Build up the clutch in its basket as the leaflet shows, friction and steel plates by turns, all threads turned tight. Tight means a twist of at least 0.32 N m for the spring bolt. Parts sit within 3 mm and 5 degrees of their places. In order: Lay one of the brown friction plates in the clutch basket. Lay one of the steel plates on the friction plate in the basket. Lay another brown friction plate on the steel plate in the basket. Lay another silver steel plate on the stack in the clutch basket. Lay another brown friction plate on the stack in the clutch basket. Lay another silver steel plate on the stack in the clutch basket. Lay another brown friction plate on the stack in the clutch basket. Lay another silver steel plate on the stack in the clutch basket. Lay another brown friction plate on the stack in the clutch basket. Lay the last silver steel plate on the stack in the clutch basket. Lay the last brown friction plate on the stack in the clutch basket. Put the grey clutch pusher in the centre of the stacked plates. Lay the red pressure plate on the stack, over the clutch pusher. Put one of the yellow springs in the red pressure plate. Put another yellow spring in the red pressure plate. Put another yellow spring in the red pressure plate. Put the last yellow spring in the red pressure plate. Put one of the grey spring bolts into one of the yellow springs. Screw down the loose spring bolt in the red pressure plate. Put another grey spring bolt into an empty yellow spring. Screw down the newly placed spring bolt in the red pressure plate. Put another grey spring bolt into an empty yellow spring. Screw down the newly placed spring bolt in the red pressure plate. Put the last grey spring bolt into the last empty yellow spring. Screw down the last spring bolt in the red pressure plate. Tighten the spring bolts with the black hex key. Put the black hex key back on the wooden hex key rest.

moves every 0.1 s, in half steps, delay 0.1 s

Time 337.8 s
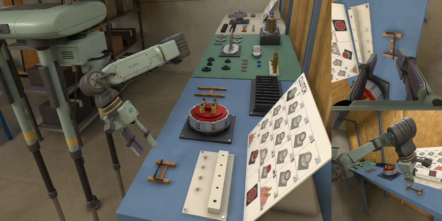C529 R474616421552584487419554525050e504562495

hold
hold
hold
R500500500
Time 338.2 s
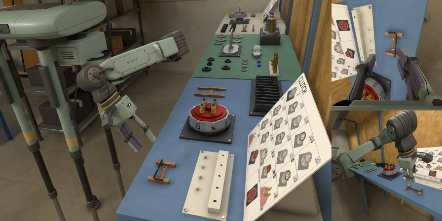C529 R474613421552584488419554525050e503562495

hold
hold
hold
hold
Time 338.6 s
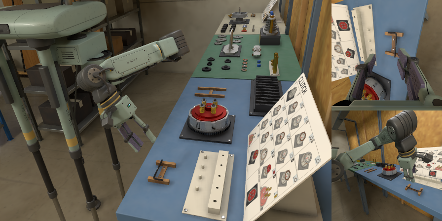C529 R474613421552584488419554525050e503562495

hold
hold
hold
hold
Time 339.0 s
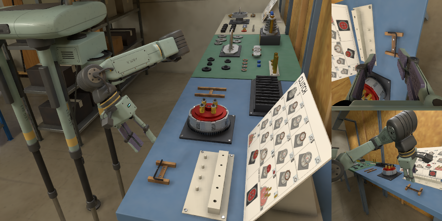C529 R474613421552584488419554525050e503562495

done
